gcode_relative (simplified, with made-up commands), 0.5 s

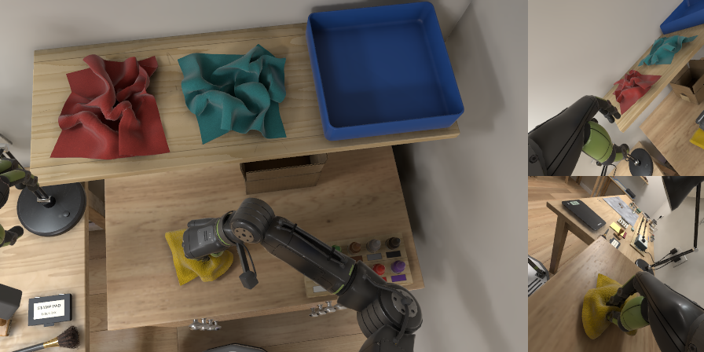R 460 -69 40, 1 0 -100, 9 100 0, 3, tips 12 31 125, 24 47 125, 7 51 126, -10 43 56, -22 42 51. L 500 134 441, 21 -3 -98, -92 34 -21, 48, tips 15 -15 124, 24 -78 125, 6 -78 125, -9 -41 66, -21 -39 60. Base. Camera 277 -144 1044, 31 -8 -95, -22 -98 1

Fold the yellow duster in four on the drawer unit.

T1 G91 G1 X0.0 Y0.0 Z0.0 A0.0 B0.0 C0.0 S45.9
T1 M100 (thumb) -3.2 -48.5 13.1
T1 M100 (index) 4.3 41.5 6.5
T1 M100 (middle) 1.0 42.9 7.3
T1 M100 (ring) 0.2 -1.6 7.3
T1 M100 (little) 0.7 -1.9 7.5
T2 G91 G1 X-15.7 Y-6.4 Z-15.8 A1.3 B2.1 C-6.3 S40.9
T2 M100 (thumb) 0.7 -1.5 0.6
T2 M100 (index) -0.5 1.4 0.5
T2 M100 (middle) -0.1 3.1 0.0
T2 M100 (ring) -0.2 0.2 -0.1
T2 M100 (little) -0.5 0.0 0.3
